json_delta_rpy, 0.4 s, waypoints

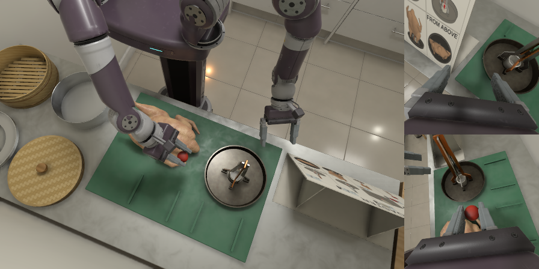R 408 271 179, -1 63 -78, 100 -4 -4, 32. L 218 536 104, 63 32 -71, 46 -89 0, 94. Base. Camera 557 376 891, -31 -10 -94, -38 93 2

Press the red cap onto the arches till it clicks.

{"right": {"position": {"x": -44.9, "y": 129.5, "z": 63.2}, "rotation": {"roll": 3.8, "pitch": -2.8, "yaw": -3.2}, "grip": 0.24}, "left": {"position": {"x": -0.2, "y": -0.1, "z": 0.0}}, "base": {"forward": 0.1, "left": -0.1, "turn_left": 0.0}}
